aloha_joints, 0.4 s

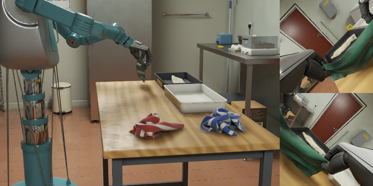R joints 68 30 -85 84 22 -55 71, 606 -135 140, 22 0 -98, 97 6 22, 0, tips 16 43 122, 22 57 125, 4 55 124. L joints 40 10 -38 82 3 -64 34, 607 102 142, 22 0 -98, -97 8 -22, 0, tips 16 -43 122, 20 -59 125, 4 -56 123. Torso joints 458. Base. Camera 305 -2220 437, 13 97 -21, 99 -13 -1
[0.697, 0.179, -0.660, 1.426, 0.056, -1.125, 0.595, 0.00, 0.016, -0.043, 0.122, 0.020, -0.059, 0.125, 0.004, -0.056, 0.123, 1.179, 0.518, -1.492, 1.467, 0.391, -0.968, 1.233, 0.00, 0.016, 0.043, 0.122, 0.022, 0.057, 0.125, 0.004, 0.055, 0.124, 0.458, 0.000, 0.000, 0.000]

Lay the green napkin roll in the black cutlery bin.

[0.701, 0.176, -0.660, 1.408, 0.058, -1.117, 0.593, 0.00, 0.017, -0.053, 0.118, 0.020, -0.048, 0.121, 0.004, -0.055, 0.123, 1.179, 0.513, -1.492, 1.449, 0.396, -0.958, 1.227, 0.00, 0.017, 0.055, 0.117, 0.021, 0.046, 0.121, 0.004, 0.052, 0.123, 0.458, 0.034, -0.008, -0.002]
